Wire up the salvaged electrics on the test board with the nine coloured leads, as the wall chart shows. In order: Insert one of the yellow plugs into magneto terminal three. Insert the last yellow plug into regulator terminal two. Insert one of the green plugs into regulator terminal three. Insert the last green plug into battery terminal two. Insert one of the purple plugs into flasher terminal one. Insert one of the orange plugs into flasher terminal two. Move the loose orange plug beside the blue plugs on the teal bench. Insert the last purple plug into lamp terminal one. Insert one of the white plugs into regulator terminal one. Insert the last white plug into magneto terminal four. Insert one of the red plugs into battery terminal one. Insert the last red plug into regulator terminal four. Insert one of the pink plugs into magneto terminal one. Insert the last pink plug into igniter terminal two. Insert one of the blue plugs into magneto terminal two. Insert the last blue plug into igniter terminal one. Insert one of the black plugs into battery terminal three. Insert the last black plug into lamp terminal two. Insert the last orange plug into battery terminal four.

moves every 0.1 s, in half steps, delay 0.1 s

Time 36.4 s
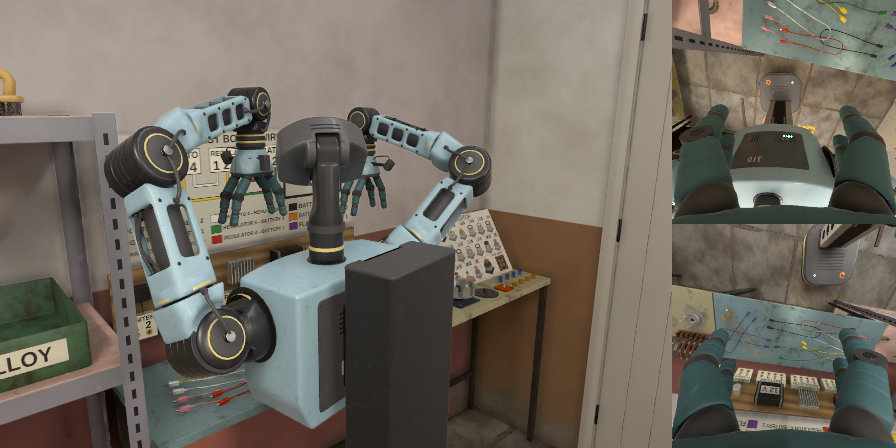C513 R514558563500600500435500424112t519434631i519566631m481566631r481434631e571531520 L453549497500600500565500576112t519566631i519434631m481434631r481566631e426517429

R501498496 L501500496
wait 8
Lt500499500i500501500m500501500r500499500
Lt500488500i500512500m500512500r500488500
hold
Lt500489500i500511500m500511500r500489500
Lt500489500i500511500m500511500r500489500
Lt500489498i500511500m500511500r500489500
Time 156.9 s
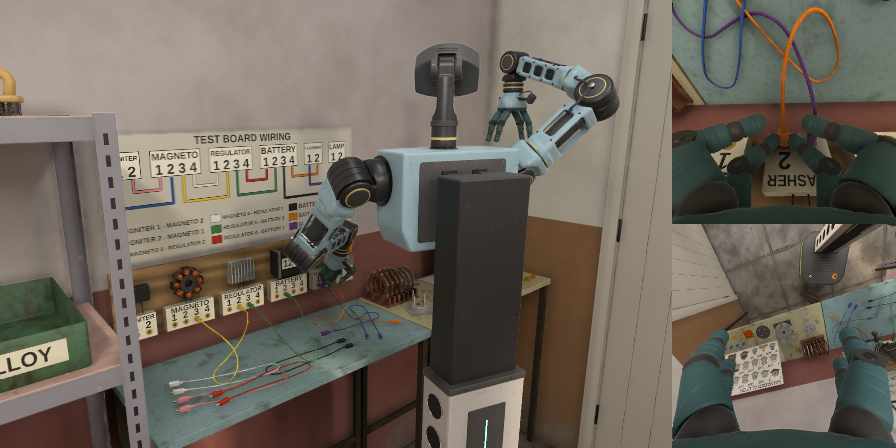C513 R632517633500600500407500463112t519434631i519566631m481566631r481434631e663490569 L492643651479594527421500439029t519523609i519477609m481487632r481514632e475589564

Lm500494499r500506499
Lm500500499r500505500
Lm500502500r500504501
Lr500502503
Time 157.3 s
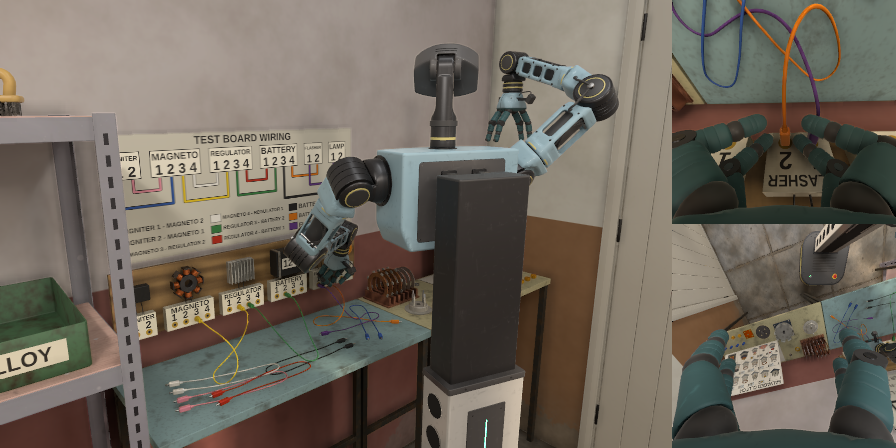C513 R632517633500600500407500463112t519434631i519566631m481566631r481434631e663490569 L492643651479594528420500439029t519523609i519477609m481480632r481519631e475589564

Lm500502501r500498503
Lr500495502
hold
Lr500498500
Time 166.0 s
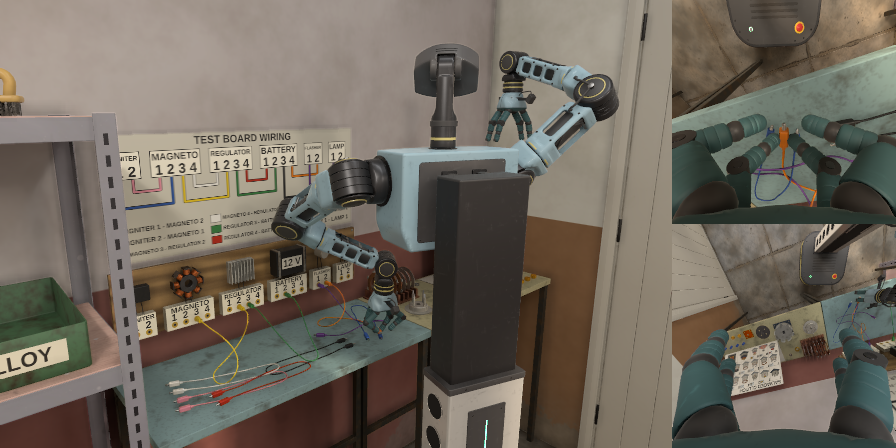C513 R632517633500600500407500463112t519434631i519566631m481566631r481434631e663490569 L529661592497599512405501469029t519523609i519477609m481489632r481511632e465569575

L484548484
L491530493
hold
hold
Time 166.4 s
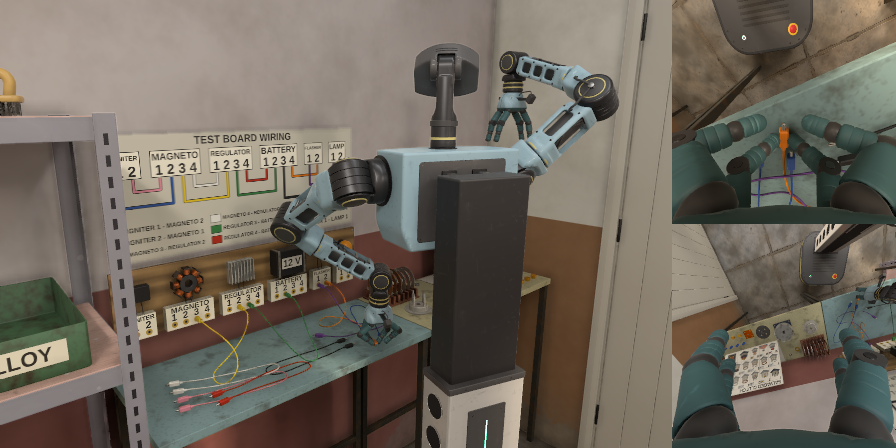C513 R632517633500600500407500463112t519434631i519566631m481566631r481434631e663490569 L526669589498599511403501477029t519523609i519477609m481489632r481511632e465571574

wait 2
Lm500493500r500507500
Lm500490500r500510500
Lm500491499r500509499
Lm500492499r500508499
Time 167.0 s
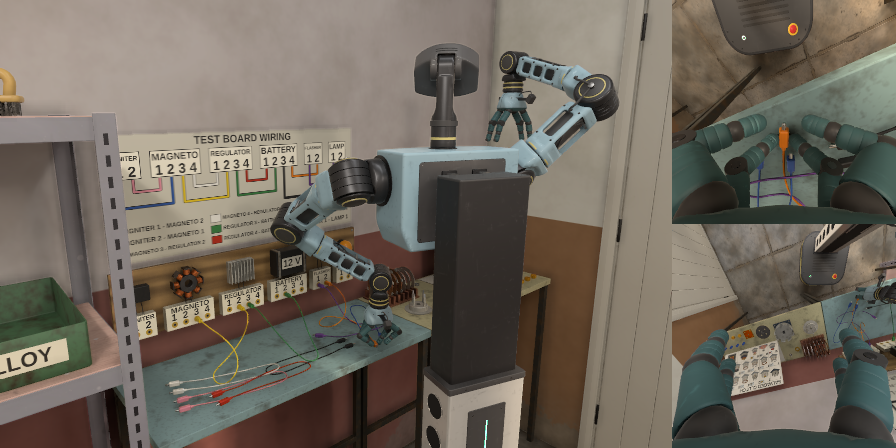C513 R632517633500600500407500463112t519434631i519566631m481566631r481434631e663490569 L526669589498599511403501477029t519523609i519477609m481483632r481517632e465572573

Lm500499499r500501499
Lm500501500r500499500
Lm500503500r500497500
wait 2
L500488498
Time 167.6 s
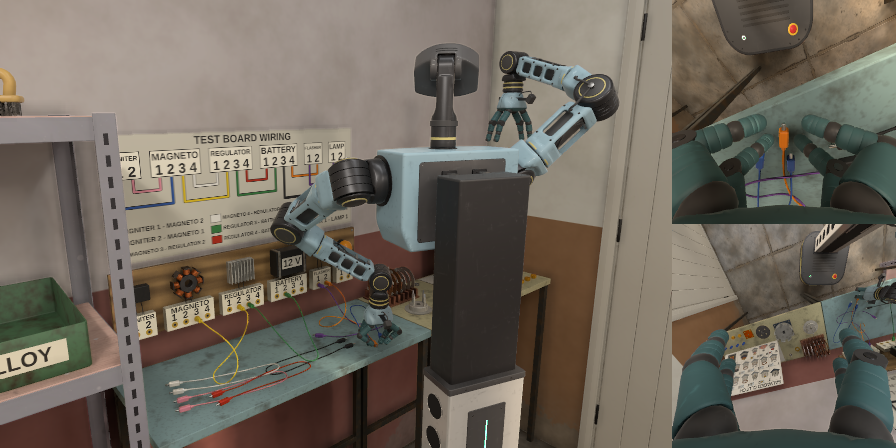C513 R632517633500600500407500463112t519434631i519566631m481566631r481434631e663490569 L526669589498599511403501477029t519523609i519477609m481482631r481519631e465572573

L496472499
L481450506502498500500
L462434511502494500500
L441426521504478502500
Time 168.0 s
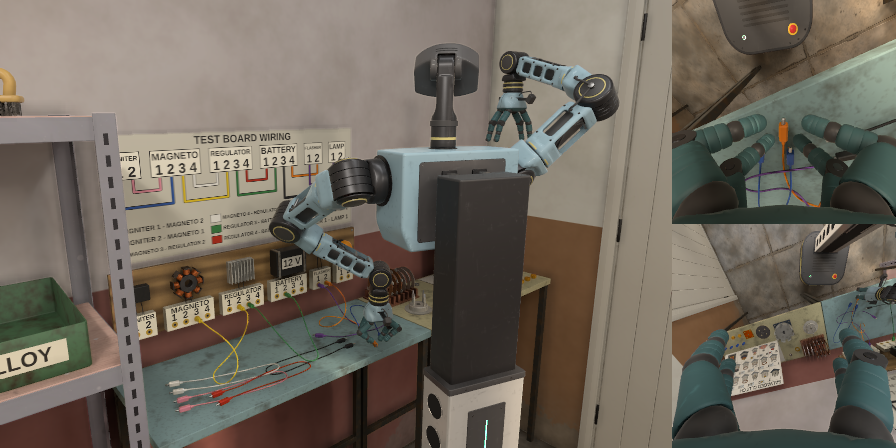C513 R632517633500600500407500463112t519434631i519566631m481566631r481434631e663490569 L526666589498599512403501476029t519523609i519477609m481482631r481518631e463570573

L428426527508462503500
L425434531509446505500e450458467
L427442531511436505500e460468469
L433450532511430507500e471478474
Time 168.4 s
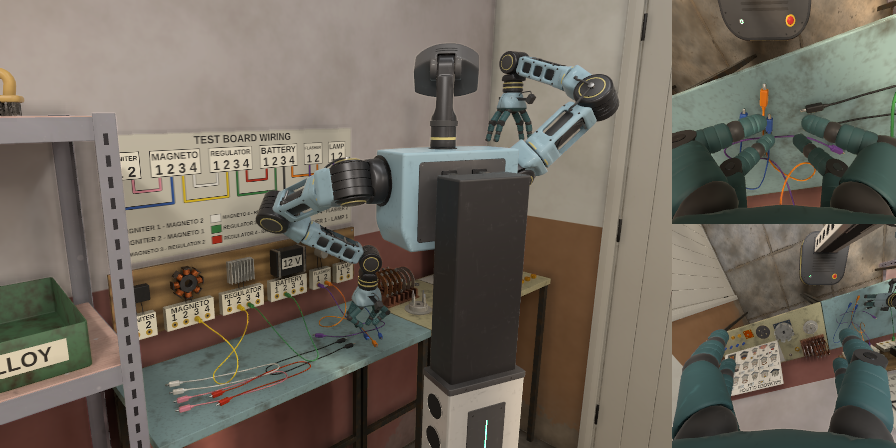C513 R632517633500600500407500463112t519434631i519566631m481566631r481434631e663490569 L514653594494599515410500457029t519523609i519477609m481482631r481518631e453561568

L435456532513428510500e478484479
L437460532511426509500
L435464534511426511500
L431472538508426513500
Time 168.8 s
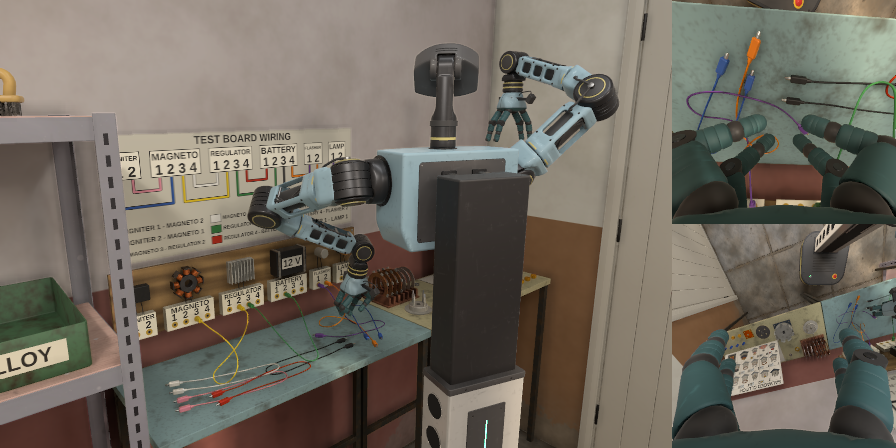C513 R632517633500600500407500463112t519434631i519566631m481566631r481434631e663490569 L504646600483597516433501426029t519523609i519477609m481482631r481518631e450558565

L429484537506428513500
L431512538506430513500
L439540535504436513500
L457564525505448511500
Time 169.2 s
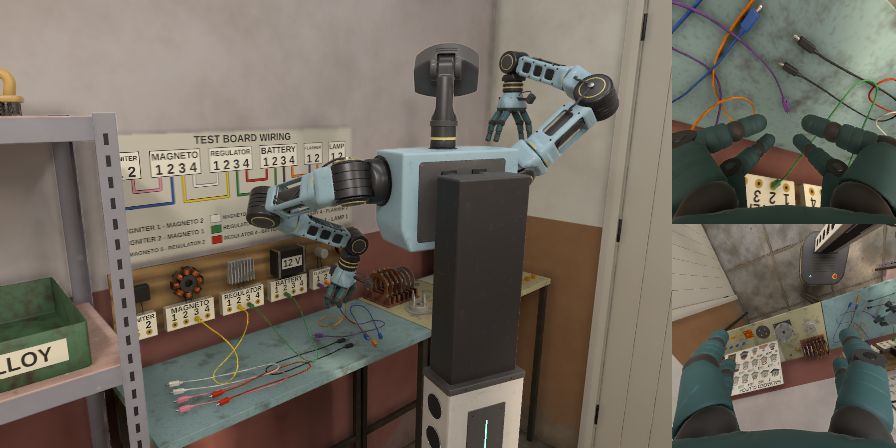C513 R632517633500600500407500463112t519434631i519566631m481566631r481434631e663490569 L493645606471595510467500406029t519523609i519477609m481482631r481518631e450560564

L476574515503462508500e532538520
L489566505
L496550501502490502500
L498530498
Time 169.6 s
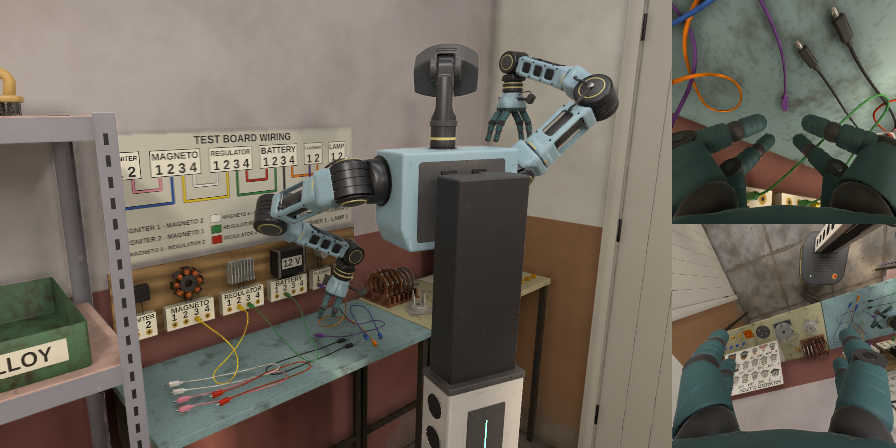C513 R632517633500600500407500463112t519434631i519566631m481566631r481434631e663490569 L488656609465594504488500401029t519523609i519477609m481482631r481518631e455565567

L498516498
L500506498
hold
hold
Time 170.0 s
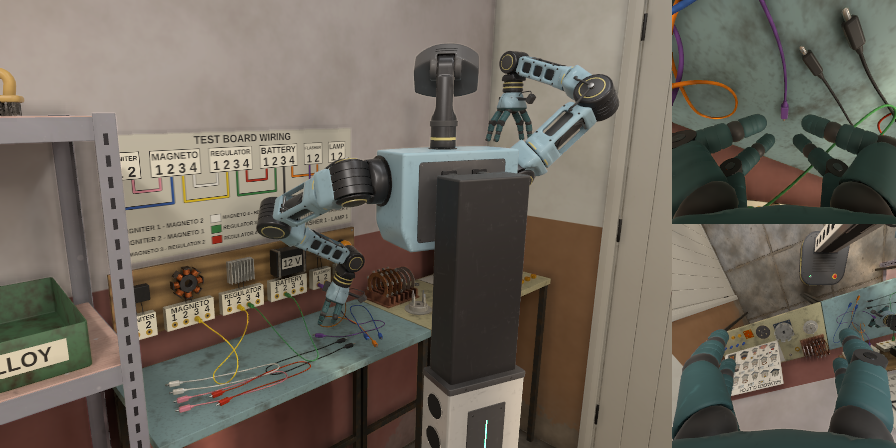C513 R632517633500600500407500463112t519434631i519566631m481566631r481434631e663490569 L488658609465594504488500401029t519523609i519477609m481482631r481518631e455566567

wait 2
L500504498
L500510498
L500520498
L500530498500502500500
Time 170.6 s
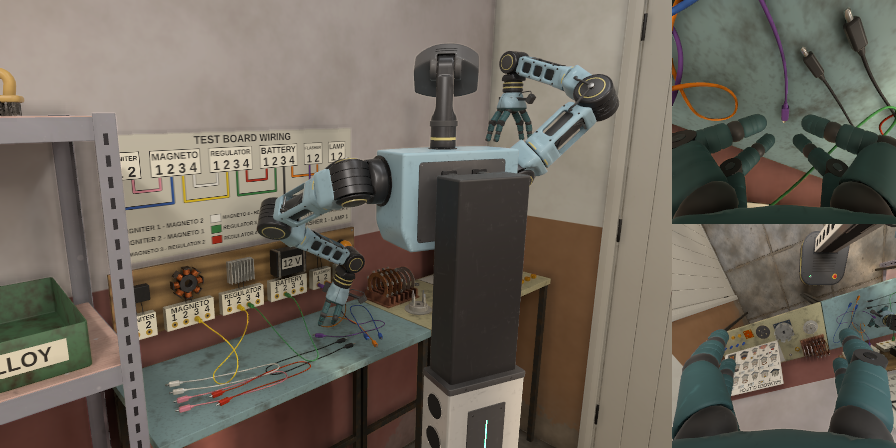C513 R632517633500600500407500463112t519434631i519566631m481566631r481434631e663490569 L488659609465594505488500401029t519523609i519477609m481482631r481518631e455567567

L501538496500504500500
L499544496
L501542496
L500538498500502500500
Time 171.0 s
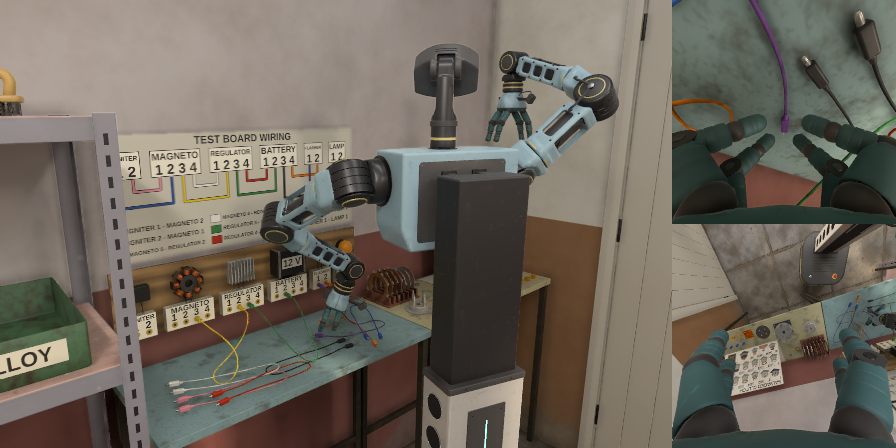C513 R632517633500600500407500463112t519434631i519566631m481566631r481434631e663490569 L488665609465594505487500401029t519523609i519477609m481482631r481518631e457570567

L500528498
L498518498
L498510498
L498506498
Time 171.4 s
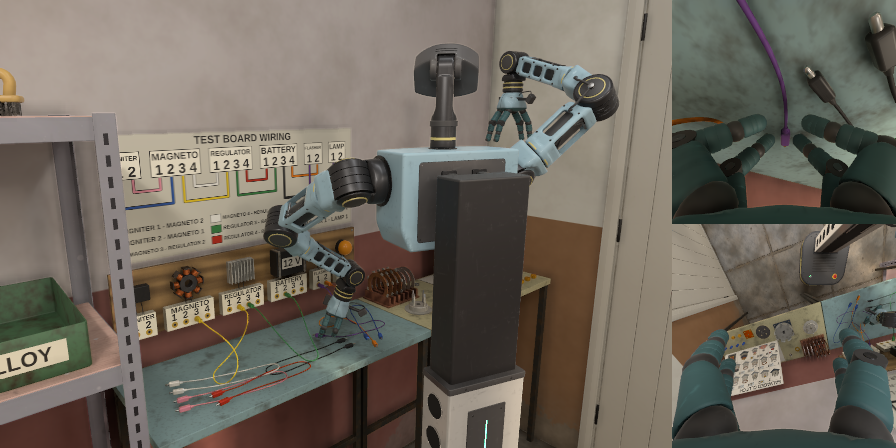C513 R632517633500600500407500463112t519434631i519566631m481566631r481434631e663490569 L488670609465594505486500401029t519523609i519477609m481482631r481518631e460572568

hold
hold
hold
Lm500508500r500493500
Lm500510500r500490500
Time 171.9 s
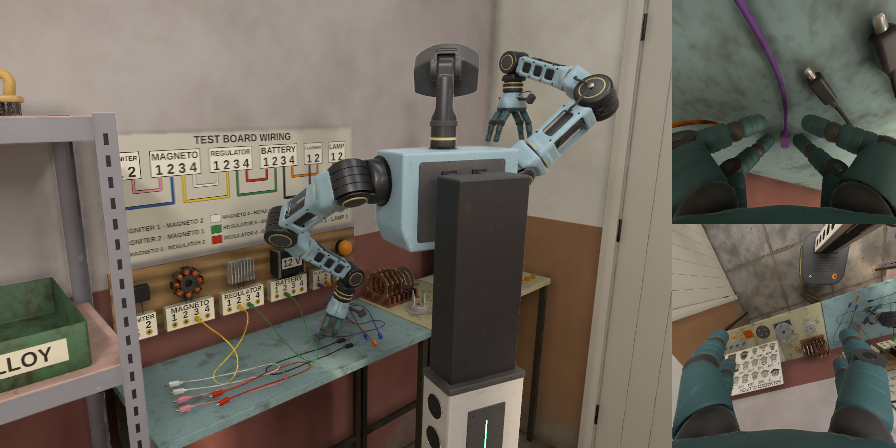C513 R632517633500600500407500463112t519434631i519566631m481566631r481434631e663490569 L488671609465594505486500401029t519523609i519477609m481483631r481517631e460573568

hold
Lm500510499
Lm500513497r500491498
Lm500514495r500487496
Lm500517493r500484494
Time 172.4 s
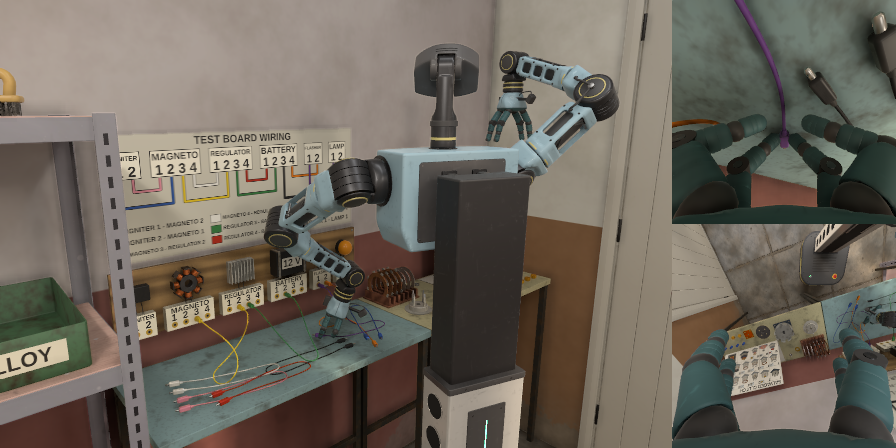C513 R632517633500600500407500463112t519434631i519566631m481566631r481434631e663490569 L488670609465594505486500401029t519523609i519477609m481489633r481513633e460573568

Lm500517492r500482493
Lr500482492
Lm500516493
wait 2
L500488498
L500470498
L498438498e476464501
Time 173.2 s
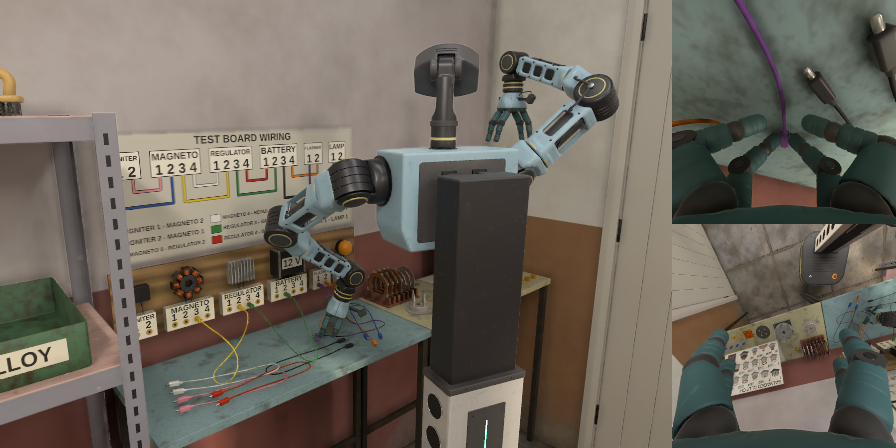C513 R632517633500600500407500463112t519434631i519566631m481566631r481434631e663490569 L488669609465594505486500401029t519523609i519477609m481490633r481512633e459572568

L498410498
L499382496500502500500
L500366498500508500500
L509364505500518502500
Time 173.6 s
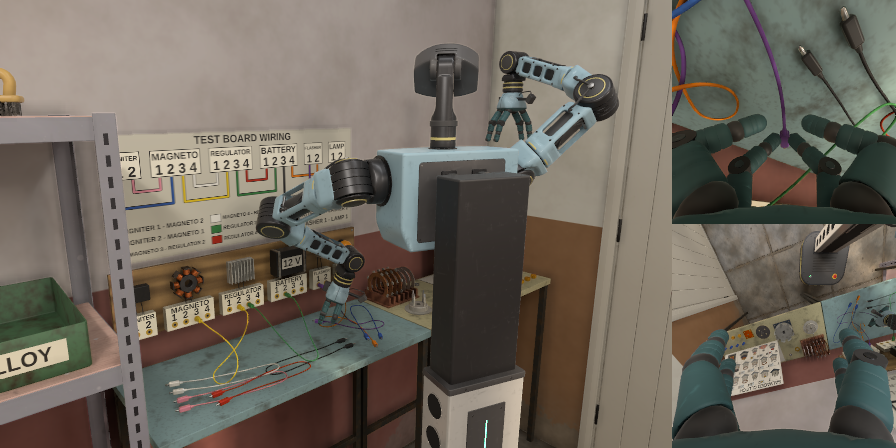C513 R632517633500600500407500463112t519434631i519566631m481566631r481434631e663490569 L488653609466594506485501401029t519523609i519477609m481490633r481512633e453564566

L522374519500530502500e479438507
L543406544500540502500e508454533
L562440566500548502500e530470552
L576472584500554500500e550488565
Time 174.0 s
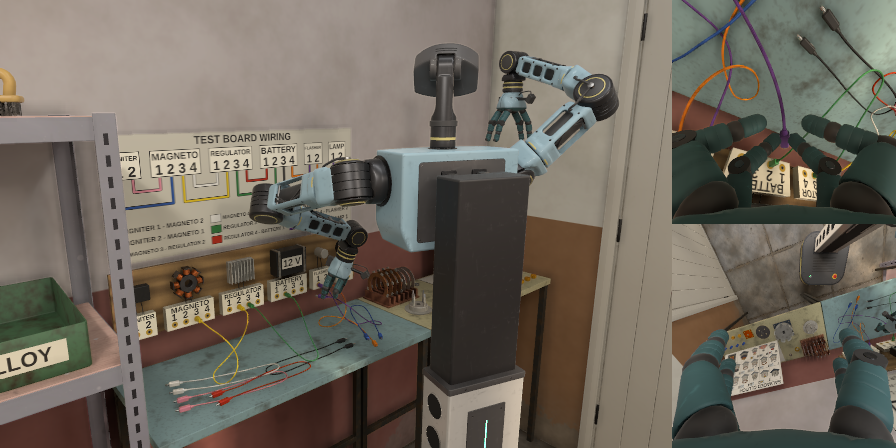C513 R632517633500600500407500463112t519434631i519566631m481566631r481434631e663490569 L492637613467594512470501405029t519523609i519477609m481490633r481512633e451557567

L581490591500558500500e560496566
L580500597500558500500
L576508600500556500500
L565516605500552498500
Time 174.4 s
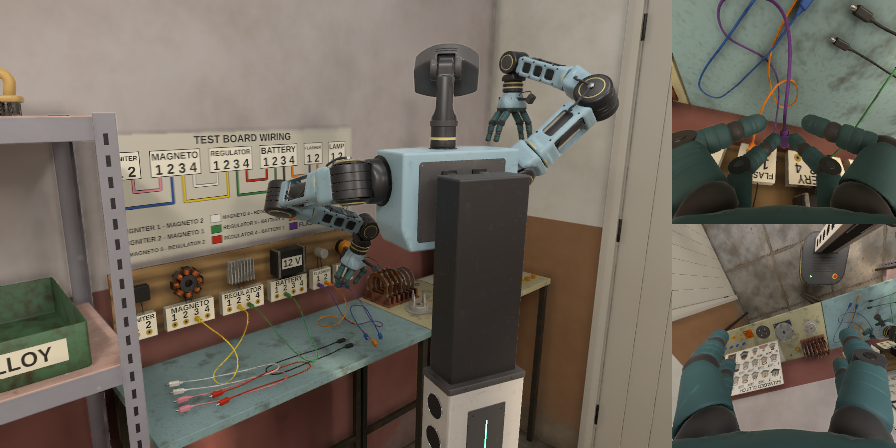C513 R632517633500600500407500463112t519434631i519566631m481566631r481434631e663490569 L505635628471594520442500418029t519523609i519477609m481490633r481512633e459555577

L553524610502546498500
L533530607502534498500
L514532595502522498500
L501528573502512498500
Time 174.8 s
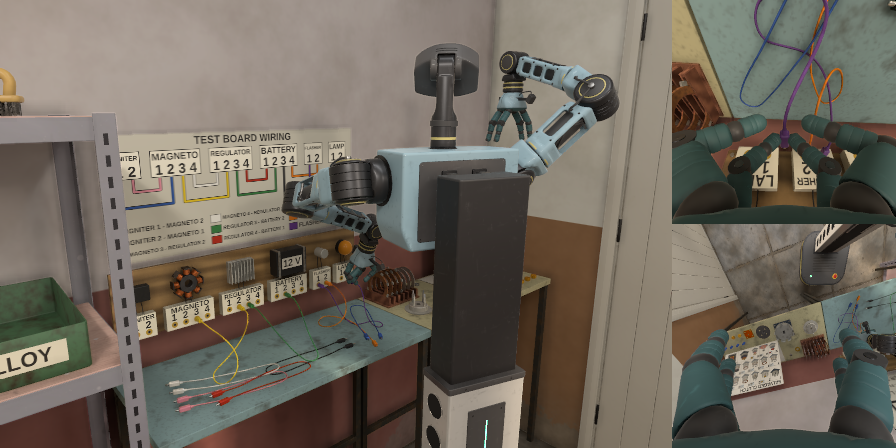C513 R632517633500600500407500463112t519434631i519566631m481566631r481434631e663490569 L513640647477594526424499435029t519523609i519477609m481490633r481512633e473558586

L494522550
L494514528
L494508513
L498504504502500500500
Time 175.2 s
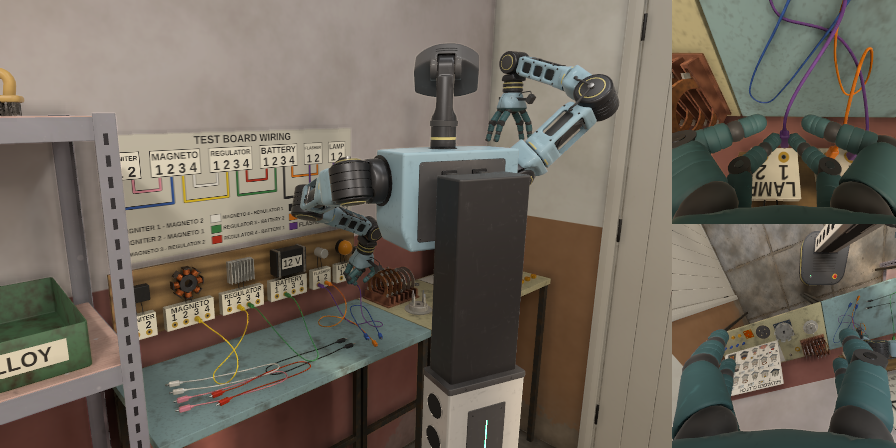C513 R632517633500600500407500463112t519434631i519566631m481566631r481434631e663490569 L513643654478594527423500437029t519523609i519477609m481490633r481512633e477560587

hold
hold
hold
L496496501
L491494505
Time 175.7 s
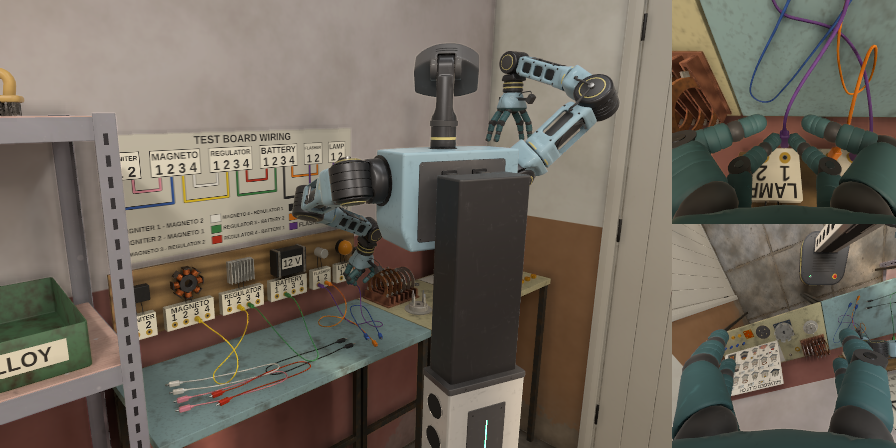C513 R632517633500600500407500463112t519434631i519566631m481566631r481434631e663490569 L513643654478594527423500437029t519523609i519477609m481490633r481512633e477560588

L489492509498500498500
L487492510
L487494510
L486494512498500498500
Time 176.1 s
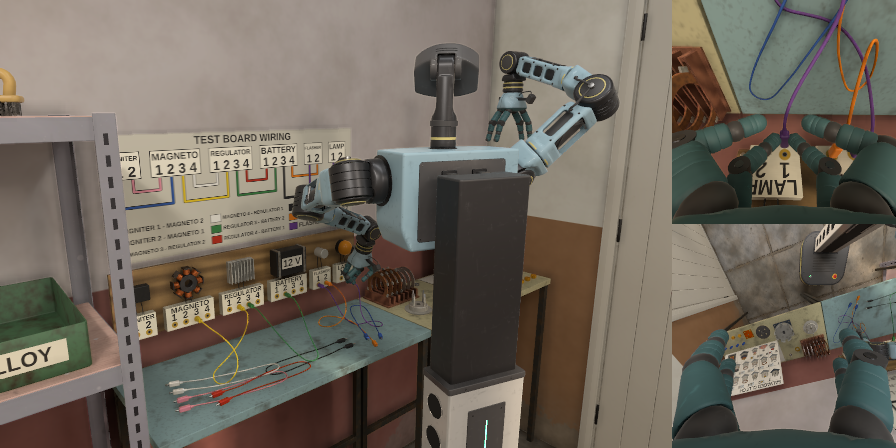C513 R632517633500600500407500463112t519434631i519566631m481566631r481434631e663490569 L511642656479594527423500437029t519523609i519477609m481490633r481512633e477560588

L486496512
L486496512e505494505
L486498512
L486500512
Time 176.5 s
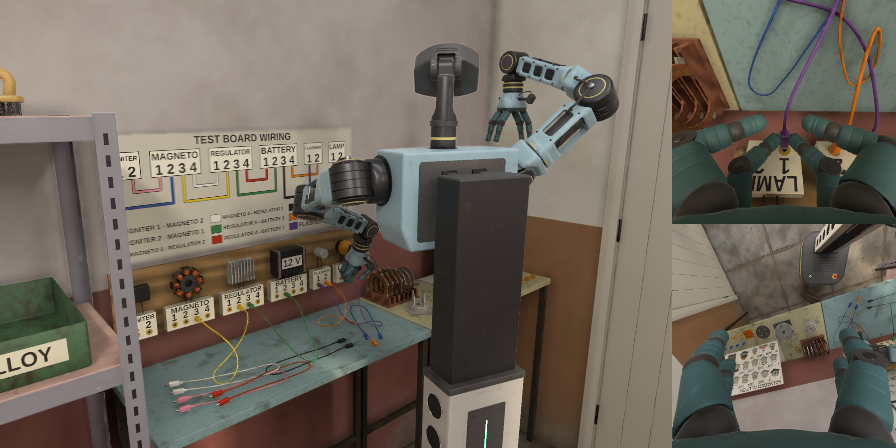C513 R632517633500600500407500463112t519434631i519566631m481566631r481434631e663490569 L509642658480594526423500437029t519523609i519477609m481490633r481512633e478559588

L487502510
L489502511
L489502511
L486502512
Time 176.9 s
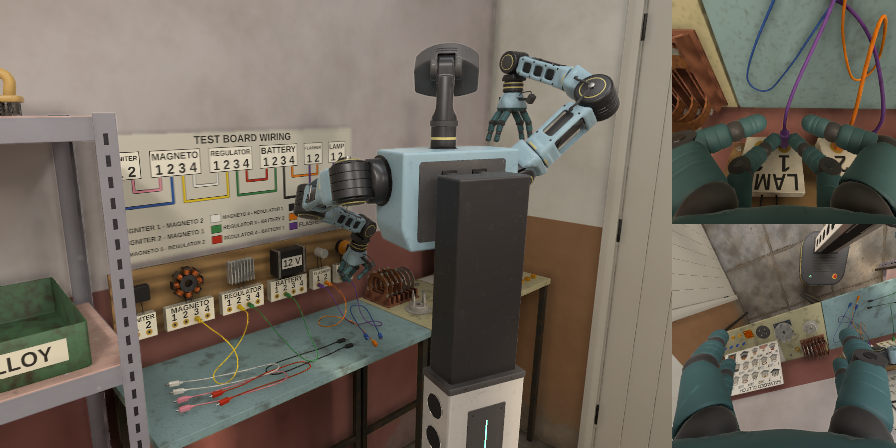C513 R632517633500600500407500463112t519434631i519566631m481566631r481434631e663490569 L508642660480594526423500437029t519523609i519477609m481490633r481512633e479559588

L484502512
L486502512
L487502510
L489502509
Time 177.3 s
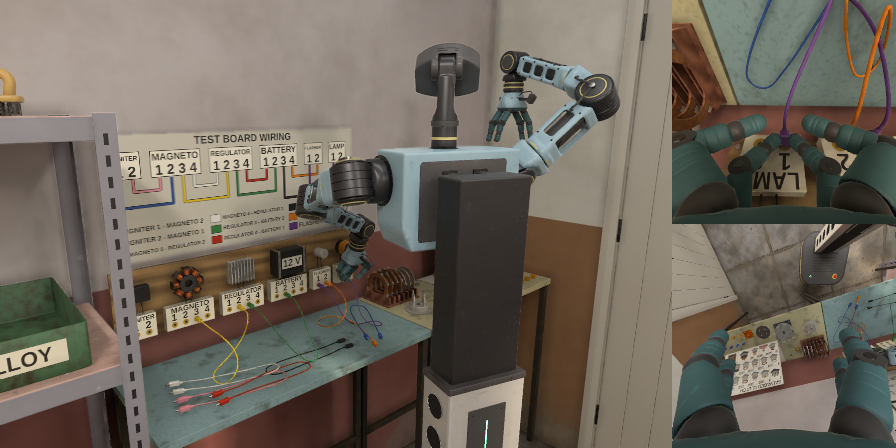C513 R632517633500600500407500463112t519434631i519566631m481566631r481434631e663490569 L506643661480594526423501437029t519523609i519477609m481490633r481512633e479560589

hold
L494500503
L496500499
hold
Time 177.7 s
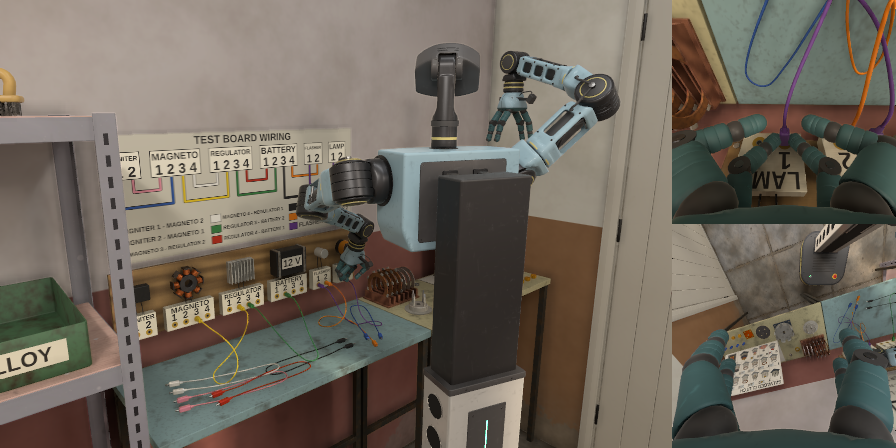C513 R632517633500600500407500463112t519434631i519566631m481566631r481434631e663490569 L506643662480594526423501437029t519523609i519477609m481490633r481512633e480560589

L498500500
hold
hold
Lm500494500r500505500
Lm500490500r500509500
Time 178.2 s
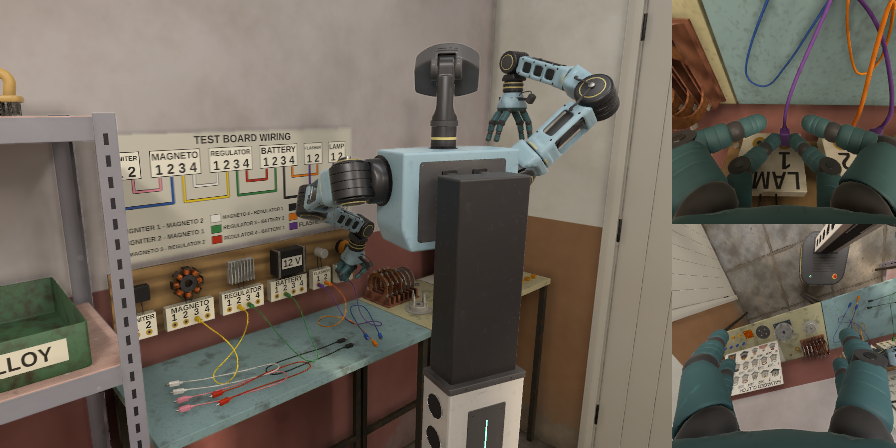C513 R632517633500600500407500463112t519434631i519566631m481566631r481434631e663490569 L506643662479594526423501437029t519523609i519477609m481489633r481513633e479560589

Lm500491499r500510500
Lm500492500r500509500
Lm500498499r500501499
L499498494m500501499r500498499
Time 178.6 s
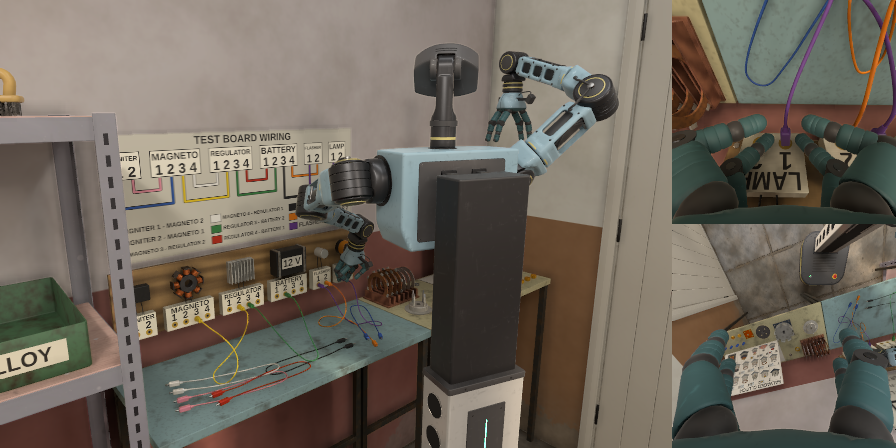C513 R632517633500600500407500463112t519434631i519566631m481566631r481434631e663490569 L506643662479594526423501437029t519523609i519477609m481480632r481522633e479560589

Lr500496499
hold
hold
L505488491
L511474479
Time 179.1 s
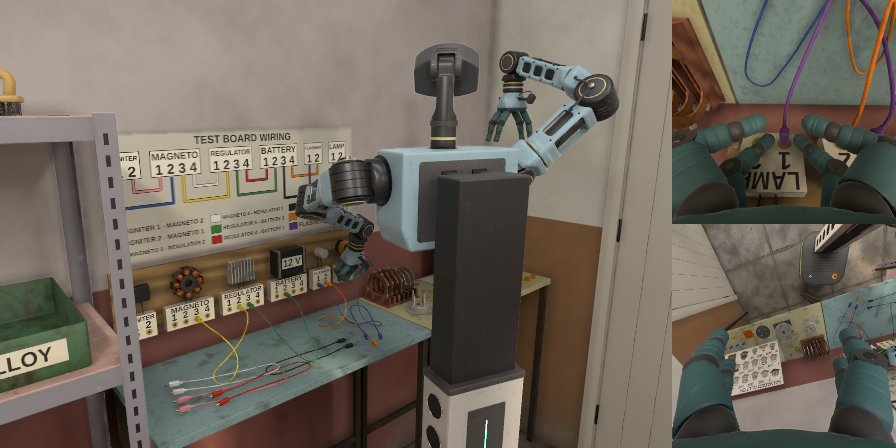C513 R632517633500600500407500463112t519434631i519566631m481566631r481434631e663490569 L506643662479594526423501437029t519523609i519477609m481482631r481519632e479560589

L516458458
L510448437500498500500
L481456413500492500500e427468471
L444470398500486500500e409468452
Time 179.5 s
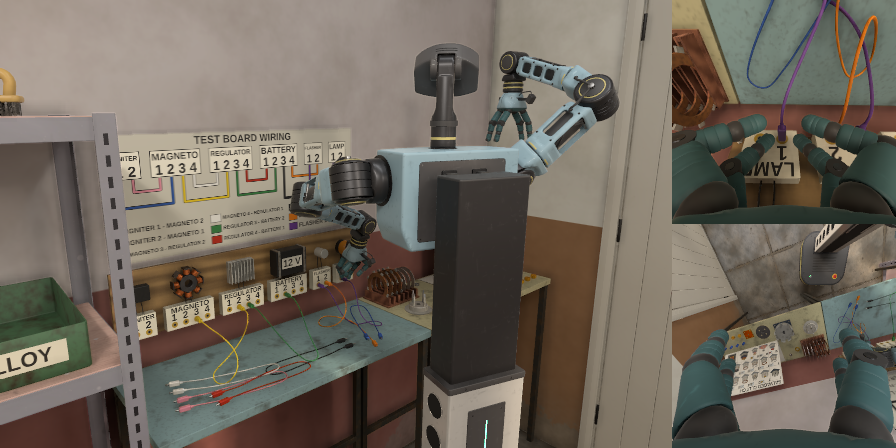C513 R632517633500600500407500463112t519434631i519566631m481566631r481434631e663490569 L508637656479594526423501436029t519523609i519477609m481482631r481518632e471556586

L415486390498482500500
L401494389498478500500
L397500388496474498500
L395502390496472499500
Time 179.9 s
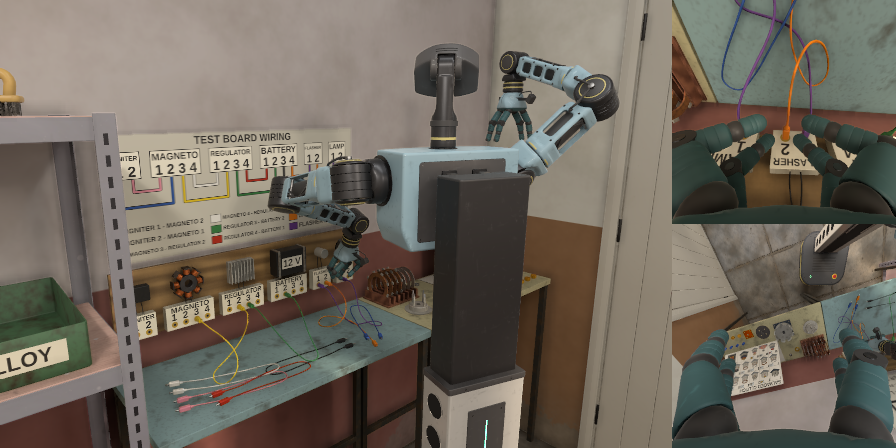C513 R632517633500600500407500463112t519434631i519566631m481566631r481434631e663490569 L496634640477594525429501429029t519523609i519477609m481482631r481518632e456552575

L395502392496470499500e425482408
L395502392498468500500
L395502394498464498500
L395502394498462498500
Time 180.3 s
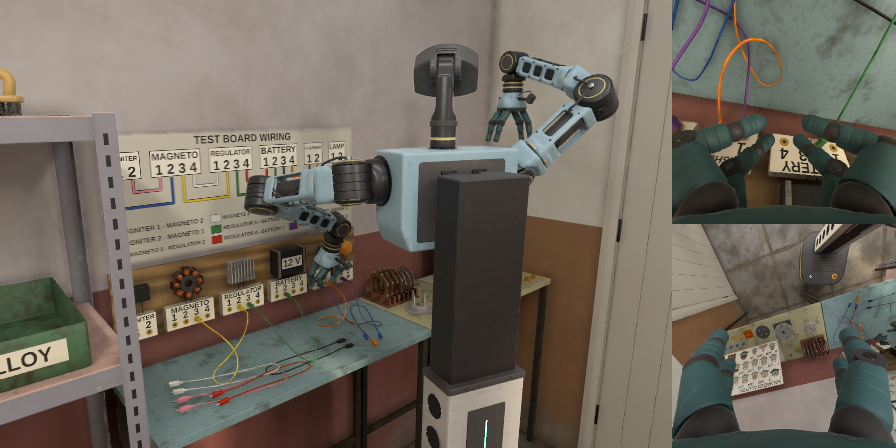C513 R632517633500600500407500463112t519434631i519566631m481566631r481434631e663490569 L479634623474595520441501419029t519523609i519477609m481482631r481518632e444550559

L395502394498460498500
L395502394498460500500
L396502396498460500500
L396502396498460500500
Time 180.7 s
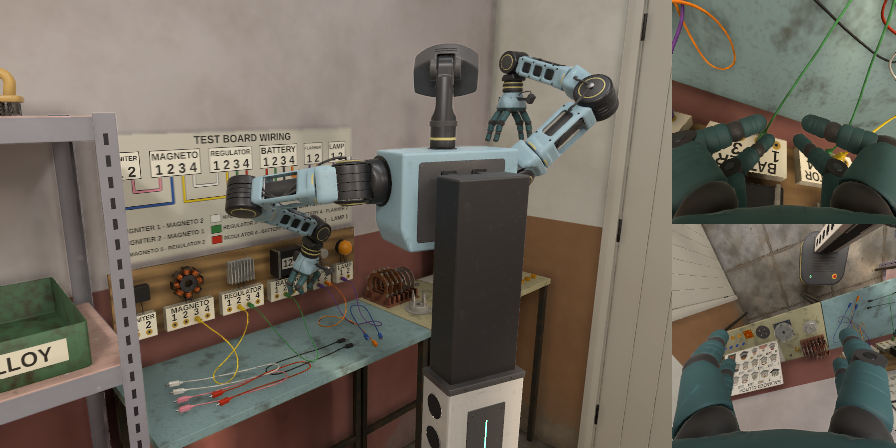C513 R632517633500600500407500463112t519434631i519566631m481566631r481434631e663490569 L462635606472595514460501408029t519523609i519477609m481482631r481518632e437548541

L396502398498458500500
L396502398498458500500
L396502398498458498500
L394502398498460498500
